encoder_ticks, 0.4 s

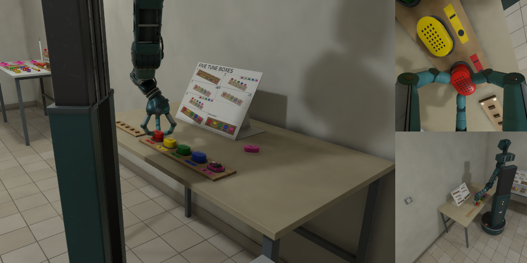R joints -106 26 48 -32 -98 -51, 31 382 32, 0 1 -100, -94 34 0, 42, tips 0 -30 136, 25 15 136, -25 14 136. Torso joints 810. Base. Camera 221 -935 495, -2 95 -32, 100 3 0
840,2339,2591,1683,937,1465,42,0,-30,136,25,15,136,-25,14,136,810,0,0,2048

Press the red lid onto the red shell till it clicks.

840,2350,2551,1685,961,1480,27,0,-26,134,19,10,133,-19,10,133,810,0,0,2048
